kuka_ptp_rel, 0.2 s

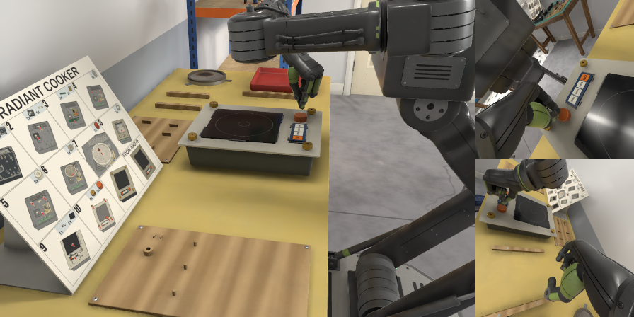R joints 100 88 -95 116 112 -62 -34, 383 -323 197, 1 0 -100, 53 85 0, 22, tips 17 21 107, 17 72 107, 7 43 74, -10 41 66, -21 39 60. L joints 82 -5 -94 91 116 -102 -112, 262 -55 111, 0 0 -100, 86 -51 0, 0, tips 10 -44 123, 17 -49 125, 6 -43 64, -10 -41 57, -22 -41 52. Torso joints 356. Base. Camera 230 984 506, 16 -87 -47, -98 -18 0

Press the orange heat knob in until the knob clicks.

R: PTP_REL {A1 -0.03, A2 -0.02, A3 -0.03, A4 -0.05, A5 0.01, A6 0.03, A7 -0.06}
L: PTP_REL {A1 0.08, A2 -0.05, A3 0.16, A4 0.00, A5 0.12, A6 -0.12, A7 0.11}
L: SET_index({index_x 0.2, index_y 0.9, index_z -1.1})
L: SET_middle({middle_x 0.0, middle_y -1.0, middle_z -0.4})
L: SET_ring({ring_x 0.1, ring_y -2.0, ring_z -1.3})
